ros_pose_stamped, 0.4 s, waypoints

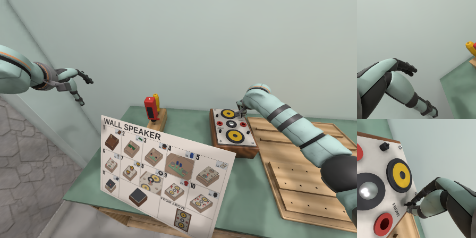R 737 -222 108, 10 -35 -93, 97 25 1, 1, tips 13 30 105, 13 50 106, 6 37 56. L 540 396 317, 34 6 -94, -92 -18 -35, 81, tips 13 8 104, 18 -86 105, 3 -87 105. Base. Head 9 29. Camera 205 15 525, 73 13 -67, 15 -99 -3
right_pose: {position: {x: 0.7371, y: -0.2218, z: 0.1079}, orientation: {x: 0.601, y: 0.777, z: -0.107, w: 0.150}}
right_gripper: {position: 0.0007}
right_thumb: {thumb_x: 0.0128, thumb_y: 0.0302, thumb_z: 0.1049}
right_index: {index_x: 0.0130, index_y: 0.0500, index_z: 0.1058}
right_middle: {middle_x: 0.0057, middle_y: 0.0370, middle_z: 0.0561}
left_pose: {position: {x: 0.5397, y: 0.3965, z: 0.3173}, orientation: {x: -0.759, y: 0.627, z: -0.114, w: 0.136}}
left_gripper: {position: 0.0806}
left_thumb: {thumb_x: 0.0129, thumb_y: 0.0083, thumb_z: 0.1038}
left_index: {index_x: 0.0180, index_y: -0.0864, index_z: 0.1048}
left_middle: {middle_x: 0.0034, middle_y: -0.0867, middle_z: 0.1050}
base: {forward: 0.0000, left: 0.0000, turn_left: 0.000}
head: {pan: 0.152, tilt: 0.500}

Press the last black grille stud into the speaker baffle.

right_pose: {position: {x: 0.7380, y: -0.2222, z: 0.1060}, orientation: {x: 0.601, y: 0.778, z: -0.107, w: 0.150}}
right_gripper: {position: 0.0000}
right_thumb: {thumb_x: 0.0135, thumb_y: 0.0373, thumb_z: 0.1029}
right_index: {index_x: 0.0140, index_y: 0.0430, index_z: 0.1037}
right_middle: {middle_x: 0.0057, middle_y: 0.0370, middle_z: 0.0559}
left_pose: {position: {x: 0.5395, y: 0.3966, z: 0.3173}, orientation: {x: -0.759, y: 0.627, z: -0.114, w: 0.136}}
left_index: {index_x: 0.0179, index_y: -0.0866, index_z: 0.1047}
left_middle: {middle_x: 0.0035, middle_y: -0.0862, middle_z: 0.1048}
base: {forward: -0.0001, left: -0.0001, turn_left: 0.000}
